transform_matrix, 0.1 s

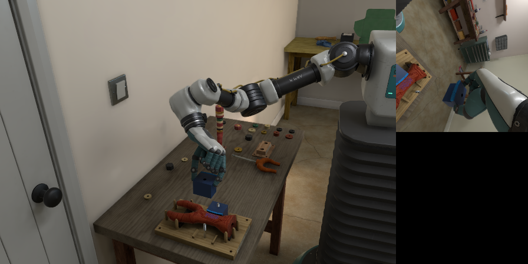R 515 -506 239, 53 -6 -85, 12 99 0, 31, tips 12 15 124, 14 77 125, 6 45 63, -10 43 56, -22 42 51. Base. Camera 1221 -245 755, -83 -33 -44, -35 94 -4
matrix: -0.841 0.125 0.527 0.515 0.107 0.992 -0.064 -0.506 -0.530 0.003 -0.848 0.239; gripper: 0.031; thumb: 0.012 0.015 0.124; index: 0.014 0.077 0.125; middle: 0.006 0.045 0.063; ring: -0.010 0.043 0.056; little: -0.022 0.042 0.051
base: 0.000 0.000 0.000

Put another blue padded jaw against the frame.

matrix: -0.844 0.103 0.526 0.509 0.087 0.995 -0.056 -0.512 -0.529 -0.001 -0.849 0.193; gripper: 0.016; thumb: 0.017 0.058 0.110; index: 0.022 0.032 0.107; ring: -0.010 0.044 0.055
